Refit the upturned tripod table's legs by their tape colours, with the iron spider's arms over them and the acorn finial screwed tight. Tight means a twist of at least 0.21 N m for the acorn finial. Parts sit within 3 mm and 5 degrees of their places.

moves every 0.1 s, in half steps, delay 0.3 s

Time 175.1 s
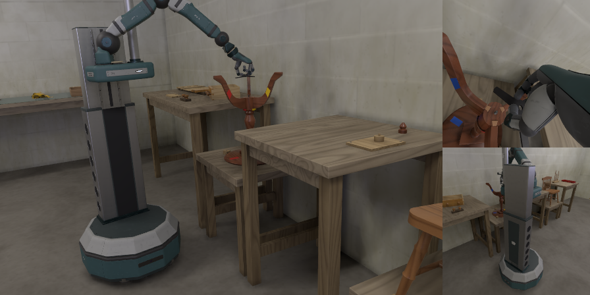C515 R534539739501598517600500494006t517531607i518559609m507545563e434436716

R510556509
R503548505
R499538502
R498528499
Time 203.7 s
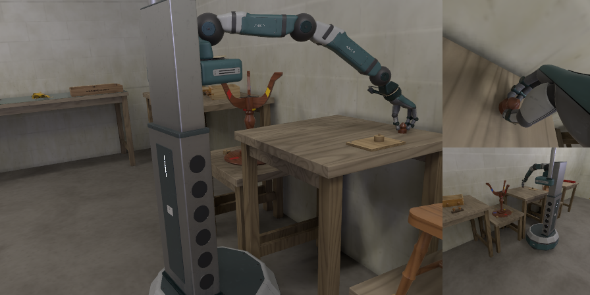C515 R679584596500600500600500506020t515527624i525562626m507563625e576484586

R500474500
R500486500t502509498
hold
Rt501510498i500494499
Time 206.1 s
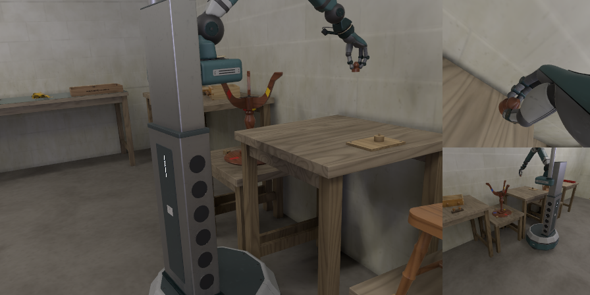C515 R637522630501600500596499529020t516528624i524562626m506563625e542416598

R436500597502480501500
R431500594500478500500
R428500590500478500500
R426498590502480501500
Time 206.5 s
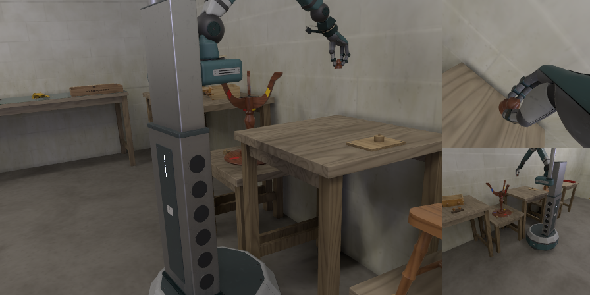C515 R625521650501600500590499543020t515528624i524562626m506563625e537415605

R422500587502480501500
R417500583500478500500
R415500578500478500500
R411498575500478500500
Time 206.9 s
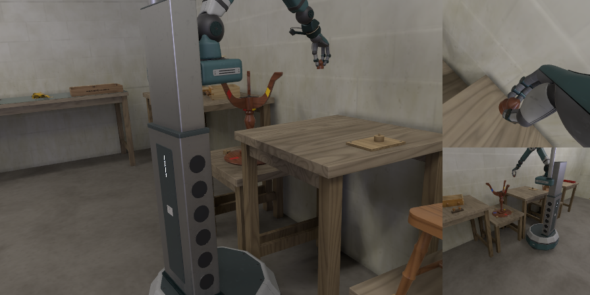C515 R610521668501600501582499557020t515528624i524562626m506563625e531413610

R408500572500478500500
R405500569502478501500
R402500564502478501500
R400500559499478502500
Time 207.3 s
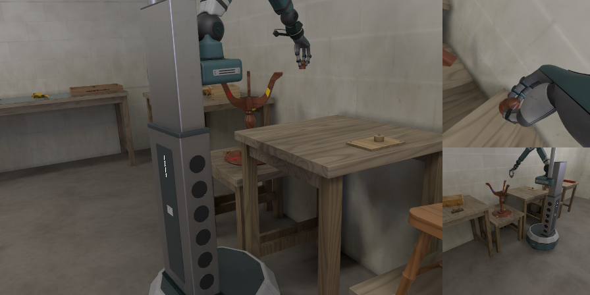C515 R592521684501600500572499570020t515528624i524562626m506563625e524412615

R398500556499478502500
R398504556502478501500
R403512562502478501500
R413522569502478501500
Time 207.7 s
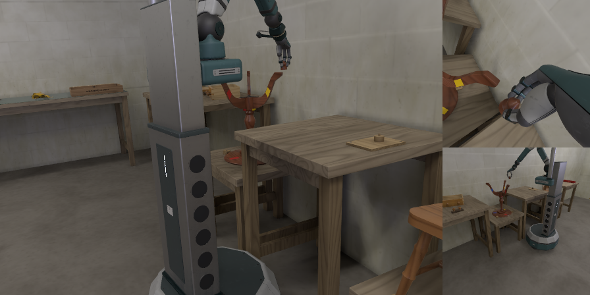C515 R572521696501600501559499580020t515528624i524562626m506563625e517410618

R427534580500480500500
R438544585500482500500
R447550588502486501500
R453552590502486501500
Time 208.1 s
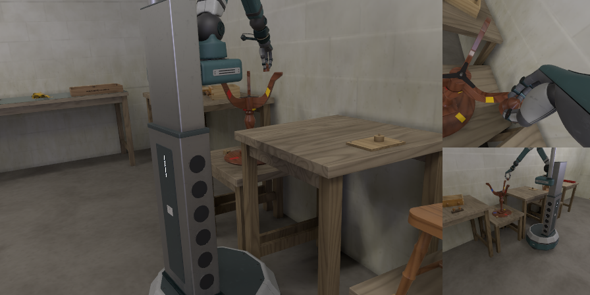C515 R553524710501600501546498589020t515528624i524562626m506563625e513413626

R453556588502488501500
R456562580502488501500
R465566558500490500500
R478564537
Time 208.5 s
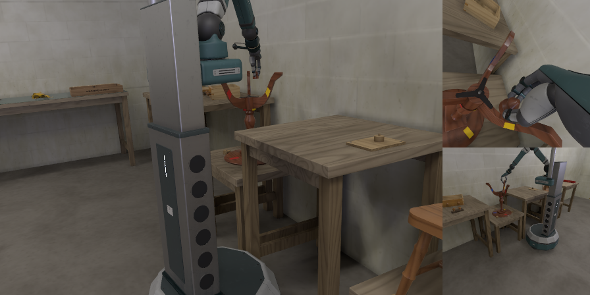C515 R543535728501600501535498594020t515528624i524562626m506563625e512425640

R490554518502498501500
R496542505
R498522499
R501508498
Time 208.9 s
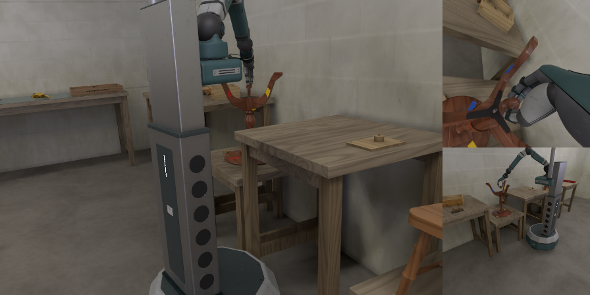C515 R536549739500600501530499595020t515528624i524562626m506563625e512436650

hold
hold
R500500500
R501502498
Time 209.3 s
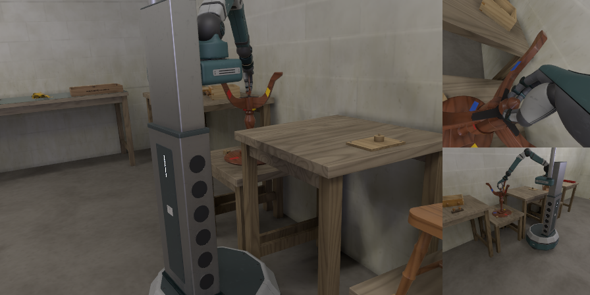C515 R536553739501600502530498595020t515528624i524562626m506563625e512438651

R501504498
R503504499
Rt500510498m500497499
hold
hold
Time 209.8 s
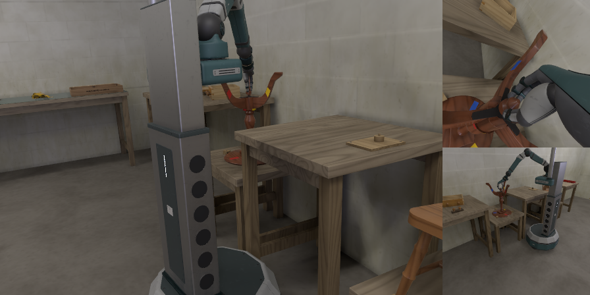C515 R536554739501600502530498595020t515528624i524562626m506563625e513438651

R501502498
R499504497
R499506497
R500506500
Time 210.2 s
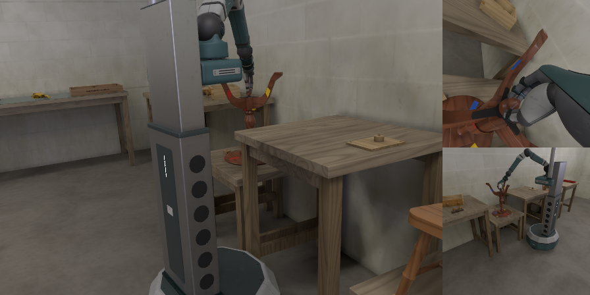C515 R536554739501600502530498595020t515528625i524562626m506563625e513438651

R500508500
R500508500
hold
hold
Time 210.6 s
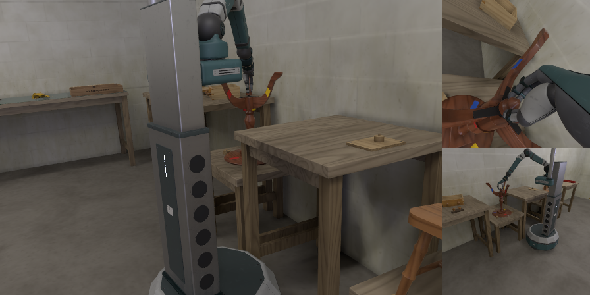C515 R536555739501600502530498595020t514528625i524562626m506563625e513439652

Rt501507498i499495498m500498499
Rt500502500i500498500m500499500
Rt500499500i500501500m500501500
Rt500497500i500503500m500503500
Rt500495500i500505500m500505500
Rt500491499i500512499m500511499
Rt501495500i500509500m500508500
hold
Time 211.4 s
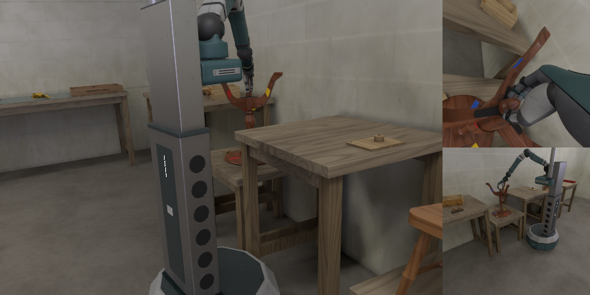C515 R536556739501600502530498595025t514525625i524565626m506565625e513440652

Ri500501500
Rt500501500i500499500
R500498500496496499500
R498496506473476492500
R497494510450452486500
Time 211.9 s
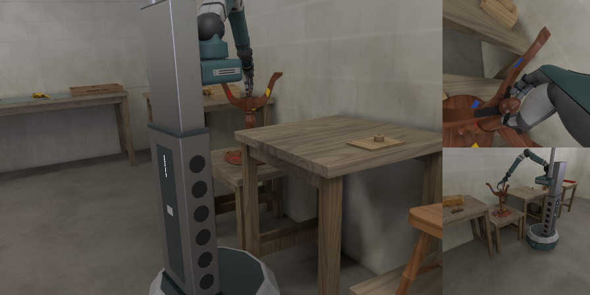C515 R536556739501600502530498595040t515519625i524574626m506574625e513440652

R496492513439440487500
R494490511442436492500
R496490507449442496500
R496492505458448501500
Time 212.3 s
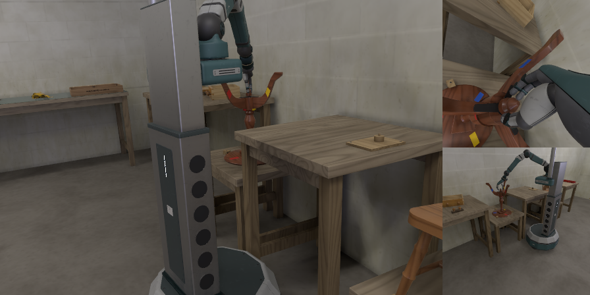C515 R536555740510597479508521598039t515520625i524573626m506574625e512446656

R497494503463452503500
R496496501476450503500
R495498496487444500500
R494496494494426500500
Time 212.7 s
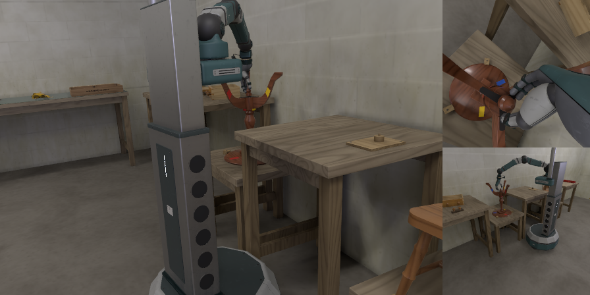C515 R536553740526585454470553580039t515520625i524573626m506574625e512467663

R492498491494408500500
R493500489496400501500
R495500488498398499500
R500498487500400500500
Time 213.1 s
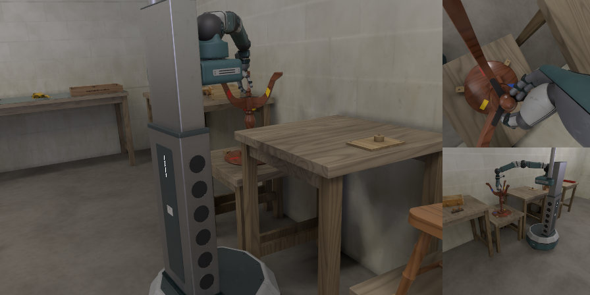C515 R536552740547580464438560551039t515520625i524573626m506574625e510470664

R502498488500400500500
R502498488498402499500
R504498489498404499500
R507500490500404500500
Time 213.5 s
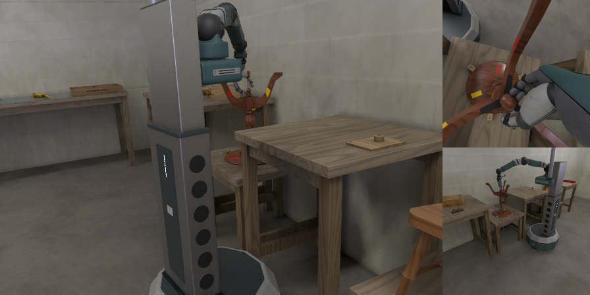C515 R535552739560580504420560495039t515520625i524573626m506574625e509458661

R509500492500408500500
R508500494500422500500
R506500495498442499500
R503498499500468500500
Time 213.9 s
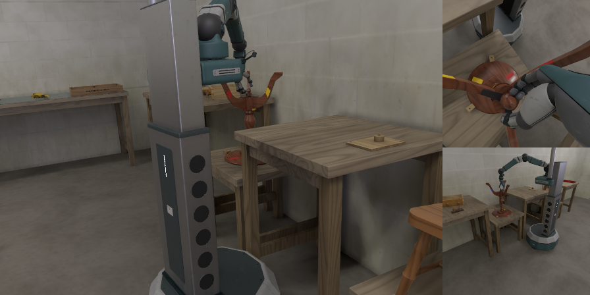C515 R536552738543580542443560444039t515520625i524573626m506574625e509451659

hold
hold
hold
R500502500t500505500i500493500m500495500
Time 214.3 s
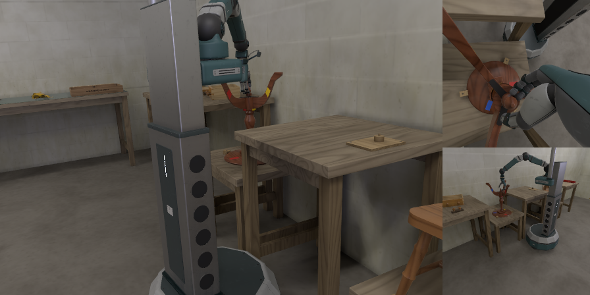C515 R536552738526580555466560428039t515520625i524573626m506574625e510449658

R500504500
R500506500t500505500i500496500m500498500
R501506503500500500500t500505500i500500499m500501500
R501506503t500505500
R501504503500504500500t500505500
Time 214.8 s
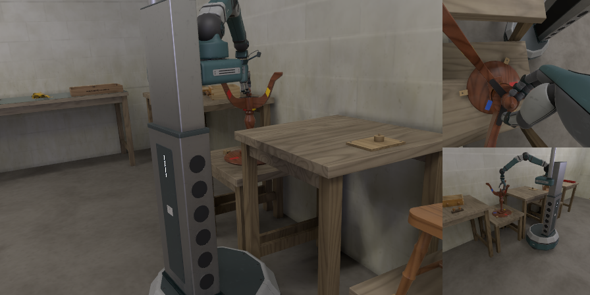C515 R536553738526580554466560428031t515524625i524569626m506571626e510449658

R499504504500524500500t500505500
R496504507500550500500t500504500
R493504510500578500500t500505500
R492504512500600500500t500505499i499498500m500498500
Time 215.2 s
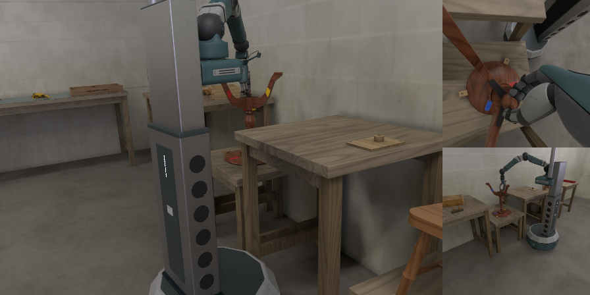C515 R536553738527580553464560429025t515530625i524569625m506571625e510450658

R493504515503610499500t500506498i499497500
R495504515503614499500t501508497i499495499m500496499
R499504516502616501500t501509497i499494499m500496499
R503504518502616501500t501510497m500495499
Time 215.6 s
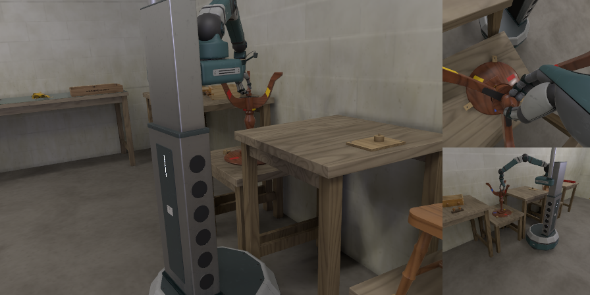C515 R535553739553580528430560461023t515532625i524570625m506570625e508456661

R506504514504618499500t501512497i499494499
R508502513506620500500
R511502512508620500500t501514496i499494499m500495499
R512502508510622501500t501515495i499493498
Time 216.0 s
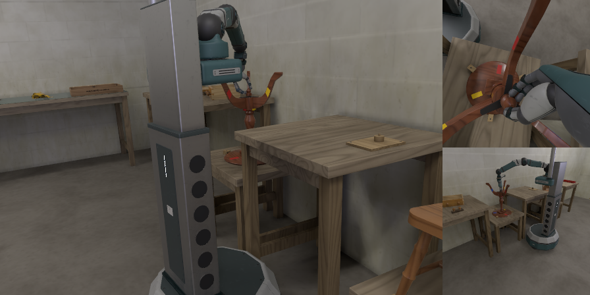C515 R535553740557580480425560526022t516531625i524569625m506569625e510469664

R515502507508624502500t502517494m500495498
R515504505505622506500
R516504503500622506500
R515504498498622506500
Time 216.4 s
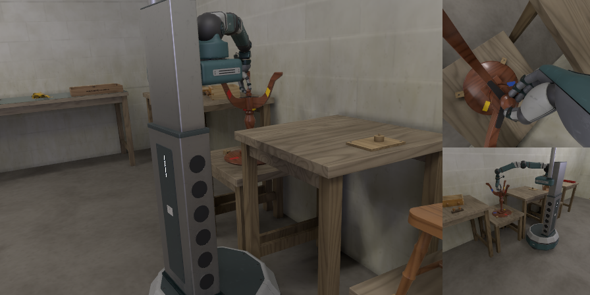C515 R536553740522582448473557578021t514532624i524567625m506568625e514473663

R514504496494622505500t504517495
R512504495494620505500i499497500m500495499
R509504492495620503500t505517495
R506502489497618501500i499498500
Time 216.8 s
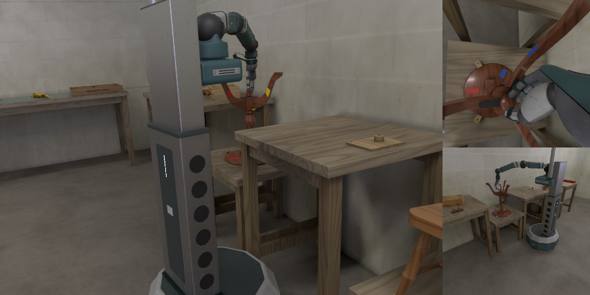C515 R537554740470582451541557571020t513531624i524565624m506568624e517471662

R502502488497618501500
R500504487499616502500t506518494
R497504489500614500500
R493504489497612501500
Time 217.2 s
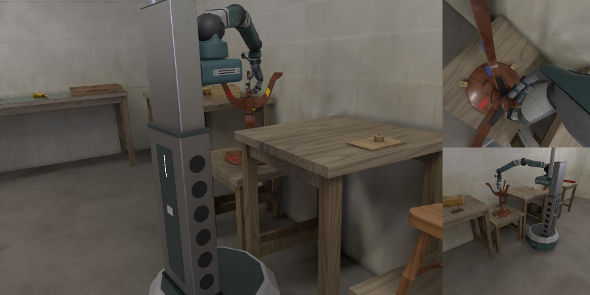C515 R538553739441580490579560515020t513531624i524565625m506568624e519460659

R490504493497612501500
R489504494500610500500t503517495i499495499
R489504496500610500500
R487504500500606500500
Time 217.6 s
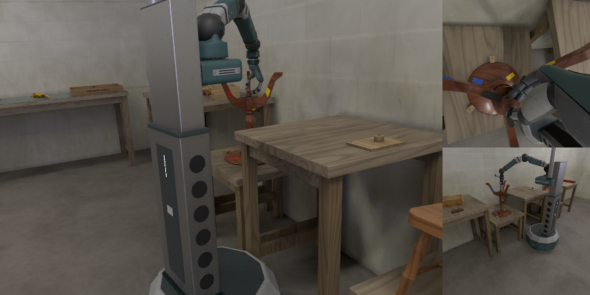C515 R538553738452580536564560452021t513532624i524565625m506569624e516451657

R489506503500588500500
R491506503500566500500
R494506505500538500500
hold
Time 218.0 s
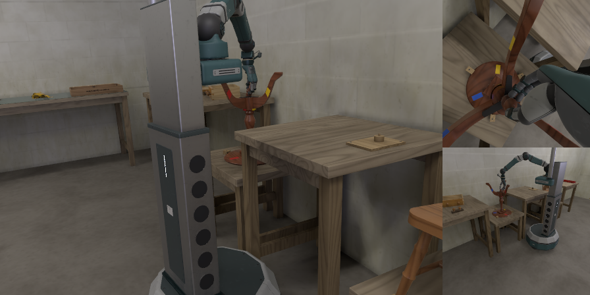C515 R537553738491580559512560421020t513532624i524566625m506569624e513448657

hold
hold
R499502504t502508498i500497499m500497499
R501500504503498499500t499500500i500499500m500499500
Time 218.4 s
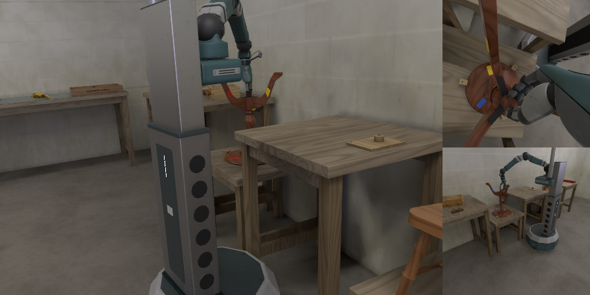C515 R536553738504581559494559420020t513532624i524566625m506569624e512449657

R502498501503478499500t500498500i500502500m500502500
R504496499502452501500t500496500i500504500m500504500
R510496501502424501500t501488500i500508500m500508500
R513498504502404501500t502489500i500508500m500504501
R513500506500394500500t502493500i500503500m500499501
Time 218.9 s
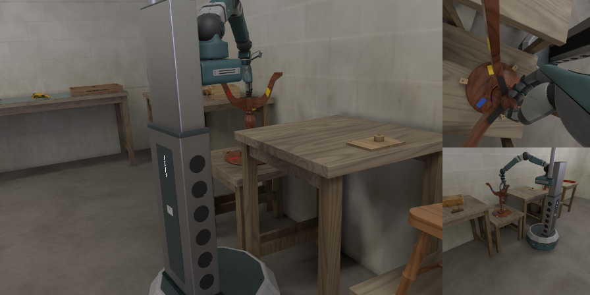C515 R536553738498580560503560420023t513531624i524568625m506571625e512448656

R510500507500392500500
R508500509500390500500m500498500
R505500510502390501500
R503500511502388501500
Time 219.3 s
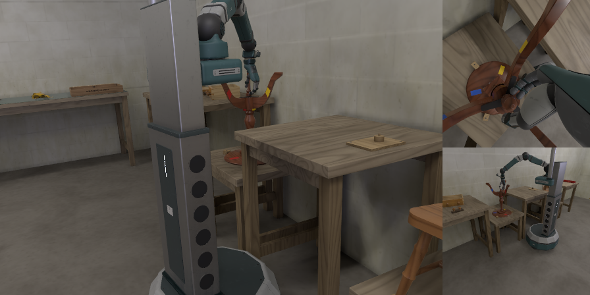C515 R537553738459580544554560441039t514520624i524575625m506575625e516451656

R500500513500388500500
R498500514500386500500
R496500513502384501500
R493500510503382499500
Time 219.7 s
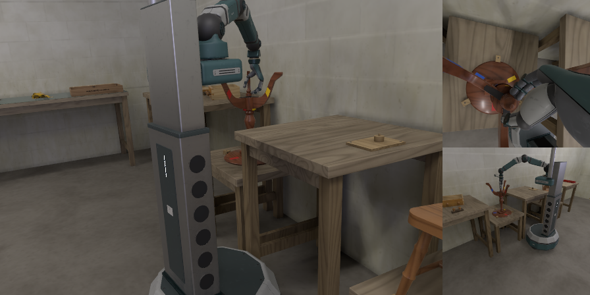C515 R537552739440580501580560499039t515520624i524574625m506573625e518459659

R489500509505380497500
R487500507506380495500
R487500502506380494500
R485500500504380495500
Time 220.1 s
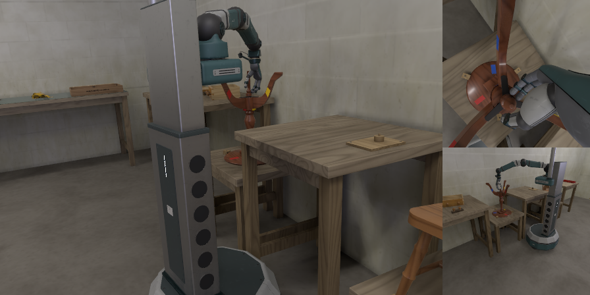C515 R537553740460580456553560560039t515520624i524574625m506573625e517471662

R486500498499380496500
R487500496495380496500
R487500494492380498500
R490498491492380500500
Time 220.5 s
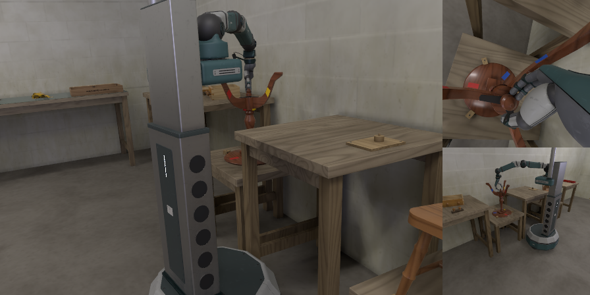C515 R536553740511583445488556582039t515520624i524574625m506573625e513471663

R493498489494382500500
R496500486498384499500
R498500485500384500500
R500498485498386499500
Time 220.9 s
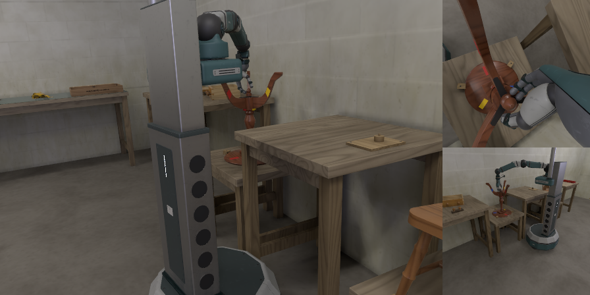C515 R535553739552580470431560541039t515520624i524574625m506573625e510467663

R502498486498386499500
R506500487500388500500
R510500488500394500500
R509500492498412499500
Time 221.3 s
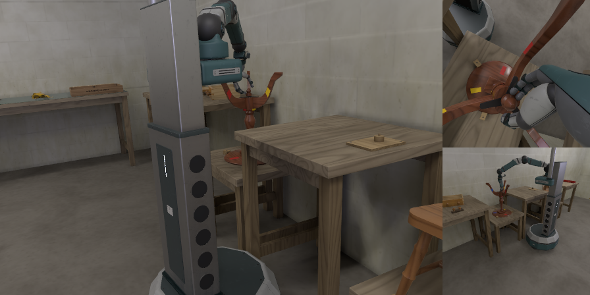C515 R535553738557580519424560475039t515520624i524574625m506573625e508455660

R506500495498434499500
R503500499500462500500
R500498500500486500500
R500500500
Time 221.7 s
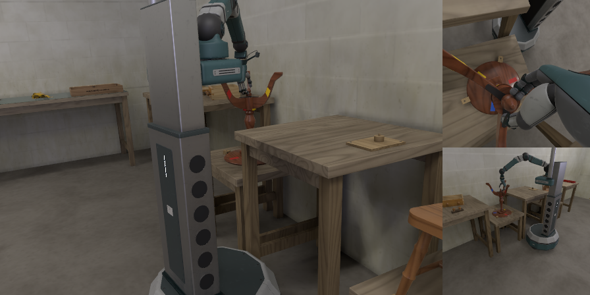C515 R536553738531580551458560432039t515520624i524574625m506573625e510449658

hold
hold
hold
Rt500505500i500495500m500495500
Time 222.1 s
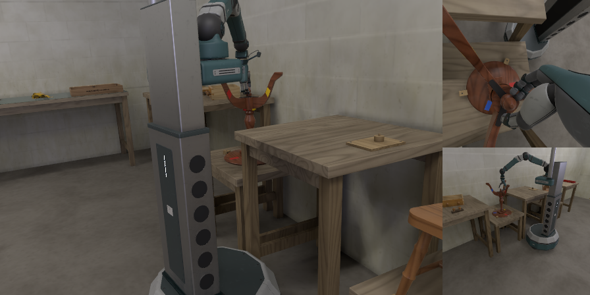C515 R536553738525580554466560428039t515520624i524574625m506573625e510449657

R500502500
R500506500t500505500i500495500m500495500
Rt500505500i500495500m500499500
R502504501t500505500i500495500
R501504503500504500500t500505500i500495500m500501500
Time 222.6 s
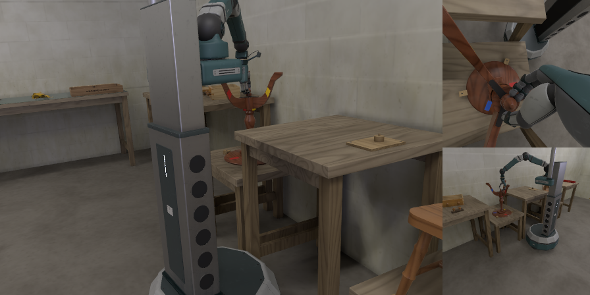C515 R536553738526580554466560428030t515524624i524569625m506569625e510449658

R499504504500524500500t500505500i500499500
R496502505500550500500t500501500i499498500m500499500
R493502508500578500500t501506498i499495499m500496499
R492504512500600500500m500496499
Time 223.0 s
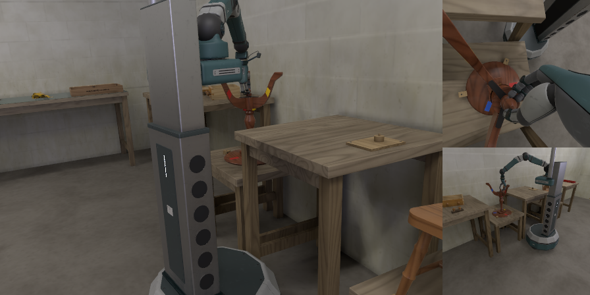C515 R536554737529580552461560430023t515529625i525566626m506569625e510450658

R493504515503610499500
R497502518503614499500
R500502519503616499500t501507498
R505502518503616499500t501506499
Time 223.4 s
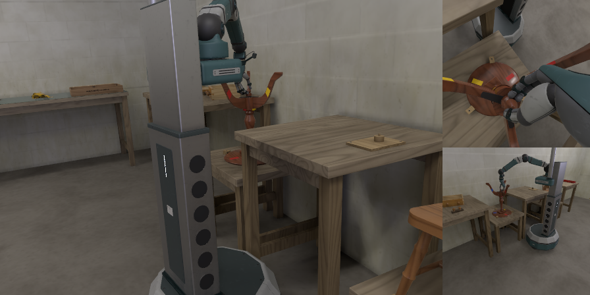C515 R535554738555580523426560468022t515529624i524565626m507569625e508456661

R508502515504618499500
R512502514504620499500
R515502511506620500500
R517502507508620500500
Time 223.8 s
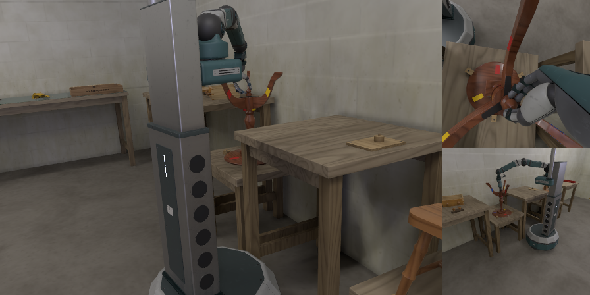C515 R535554739554580474428560535022t515529624i524565626m507569625e510468664

R518502503508622502500
R519502500505624504500t501507498
R520504498501622504500t501505498
R518502495496622505500t501506498
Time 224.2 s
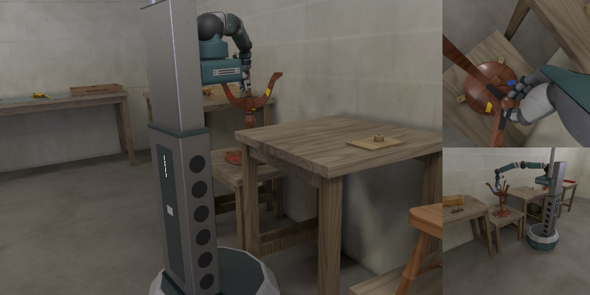C515 R535554740516582445481557580022t514530624i525565626m507569625e513474663

R518502491494622505500
R514502488494620505500t501508498i499495498m499495499
R511502485497620503500t501510498i499494498
R507502483497618501500
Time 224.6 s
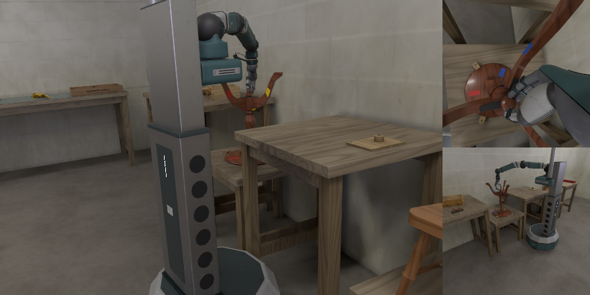C515 R537554740465581453548558565022t515530624i525565626m507569625e517471662

R502502482497616501500t501512497m500494499
R499502483497616501500t501514496i499494498m500493498
R495502484497614501500
R492502485497612501500t502515495i498494498
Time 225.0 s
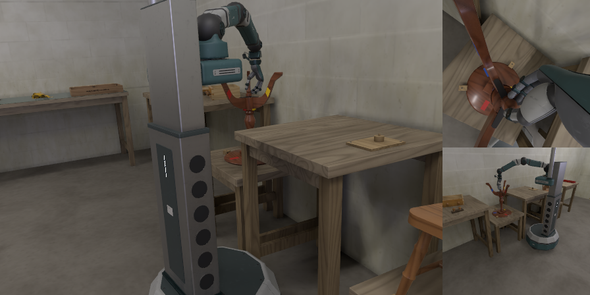C515 R538554739440580496580560506021t515530624i524563625m506568625e519460659

R490502486498610499500
R487502489500610500500
R485502493500608500500
R485502495498606499500
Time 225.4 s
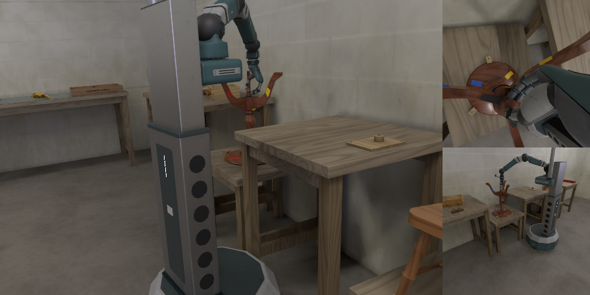C515 R538554738456580541559560446021t515530624i524563625m506568625e516451657

R485502500498588499500
R489502501500566500500
R493502502500538500500
R495502503
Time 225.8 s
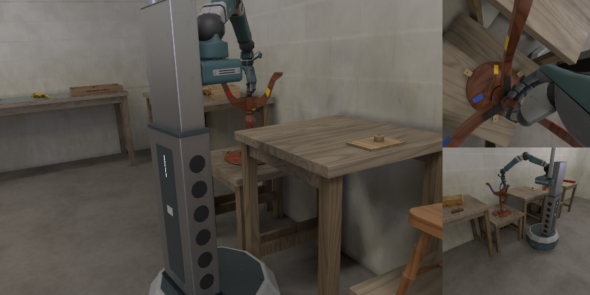C515 R537554737495580559507560420021t515530624i524563625m506569625e513448657

hold
hold
R497500503t501512497i499495499m500493498
R497498503503496499500t501504499i499501500m500498499
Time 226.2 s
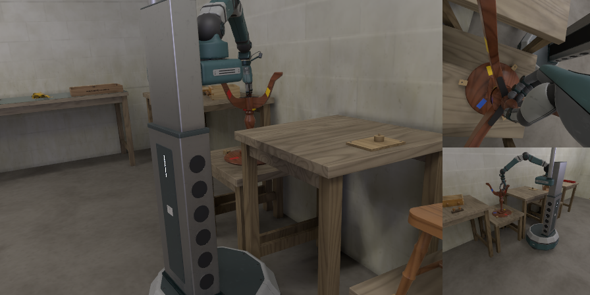C515 R537554737504581559493559420021t515530624i524563625m506568625e512449657

R501496503503476499500t500494500i500508500m500503500
R504494501502450501500t500490500i500510500m500505500
R508494502500424500500t499489500i500509500m500505500
R511496504500404500500t500494500i500504500m500503500
